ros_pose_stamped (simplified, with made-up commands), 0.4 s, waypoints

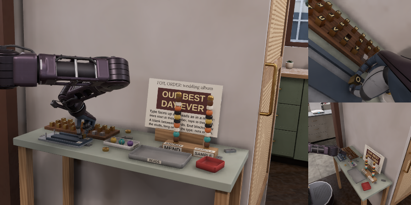R 486 -123 28, 0 1 -100, 100 -5 0, 9, tips 14 25 104, 15 56 105, 5 38 53, -9 36 47, -18 35 43. Base. Camera -624 -905 462, 89 39 -21, 41 -91 5
pose: {position: {x: 0.4863, y: -0.1229, z: 0.0278}, orientation: {x: -0.725, y: -0.689, z: -0.002, w: 0.003}}
gripper: {position: 0.0092}
thumb: {thumb_x: 0.0139, thumb_y: 0.0249, thumb_z: 0.1040}
index: {index_x: 0.0153, index_y: 0.0556, index_z: 0.1047}
middle: {middle_x: 0.0052, middle_y: 0.0379, middle_z: 0.0529}
ring: {ring_x: -0.0088, ring_y: 0.0357, ring_z: 0.0471}
little: {little_x: -0.0183, little_y: 0.0348, little_z: 0.0426}
base: {forward: 0.0000, left: 0.0000, turn_left: 0.000}

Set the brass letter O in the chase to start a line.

pose: {position: {x: 0.4959, y: -0.1076, z: 0.0528}, orientation: {x: -0.722, y: -0.692, z: -0.001, w: 0.002}}
gripper: {position: 0.0124}
thumb: {thumb_x: 0.0134, thumb_y: 0.0214, thumb_z: 0.1041}
index: {index_x: 0.0151, index_y: 0.0556, index_z: 0.1049}
middle: {middle_x: 0.0052, middle_y: 0.0374, middle_z: 0.0549}
ring: {ring_x: -0.0089, ring_y: 0.0353, ring_z: 0.0491}
little: {little_x: -0.0177, little_y: 0.0339, little_z: 0.0435}
base: {forward: 0.0000, left: 0.0001, turn_left: 0.000}
